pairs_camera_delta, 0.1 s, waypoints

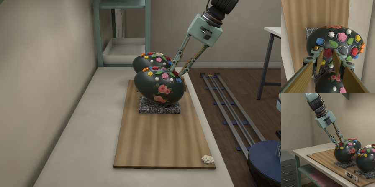R 168 -110 1118, -47 75 47, -86 -51 -5, 30. Base. Camera 1446, -1 -90 -43

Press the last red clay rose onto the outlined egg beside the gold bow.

position x=+2 y=-3 z=-2 rotation rx=-0.5 ry=+0.1 rz=-0.3 | base forward=+0 left=+1 turn_left=+0.0
